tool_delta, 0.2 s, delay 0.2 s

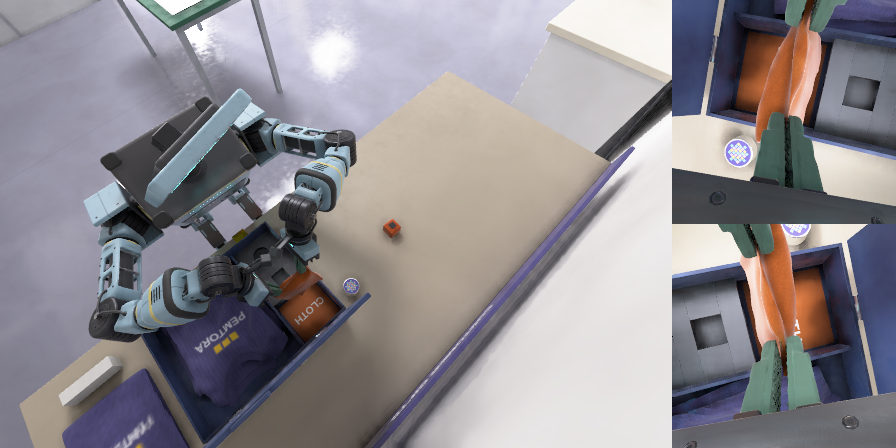R -218 824 216, 40 91 8, 65 -22 -73, 7. L -151 825 278, -10 93 -37, -65 21 73, 2. Base. Camera 1850, -6 89 45, 100 6 0

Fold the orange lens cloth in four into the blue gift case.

R484528510489500496498 L506473517511500504498 B500500500
